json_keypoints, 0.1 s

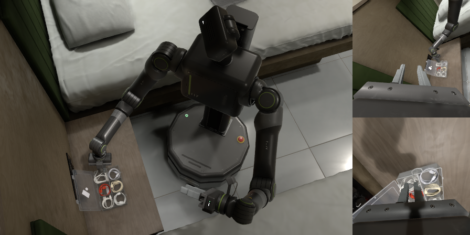R 531 -392 70, 26 6 -96, -48 87 -7, 13. L 574 95 632, 2 -97 -25, -54 20 -82, 33. Camera 894 205 1843, -41 -20 -89, -45 89 1
{"right": {"points": [499.9, -399.9, 185.4, 539.1, -406.6, 71.0, 523.3, -377.9, 68.7]}, "left": {"points": [572.3, 211.2, 661.7, 560.3, 100.1, 610.7, 588.6, 89.7, 653.8]}}

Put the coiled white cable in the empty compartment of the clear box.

{"right": {"points": [498.8, -399.3, 187.8, 538.1, -408.8, 73.6, 526.8, -378.1, 71.9]}, "left": {"points": [572.2, 211.4, 661.7, 560.2, 100.3, 610.8, 588.5, 89.9, 653.8]}}
